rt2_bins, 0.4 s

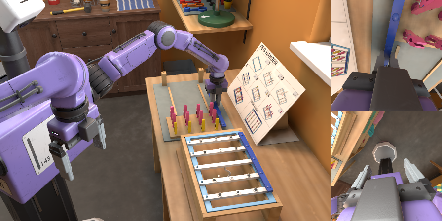R 346 -96 424, 0 0 -100, 0 -100 0, 94. L 328 730 44, 0 0 -100, -79 -62 0, 17. Base. Camera 752 -411 910, -42 68 -60, 86 51 -2

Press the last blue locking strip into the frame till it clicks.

0 128 128 128 128 128 128 0 137 94 189 128 128 128 235 128 128 128
